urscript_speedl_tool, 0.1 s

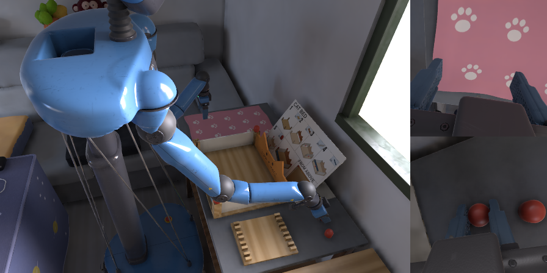R 500 1053 677, 57 82 5, 8 0 -100, 28. L -13 1002 1333, 0 100 0, 25 0 -97, 94. Base. Camera 1082, 0 67 75, 100 0 0

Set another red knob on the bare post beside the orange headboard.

speedl(in_tool([0.090, -0.022, -0.176, 0.00, 0.00, 0.00]), a=5) # right
rq_move(255) # right
speedl(in_tool([0.000, 0.000, 0.000, 0.00, 0.00, 0.00]), a=5) # left
rq_move(0) # left
set_base([0.000, 0.000, 0.00])
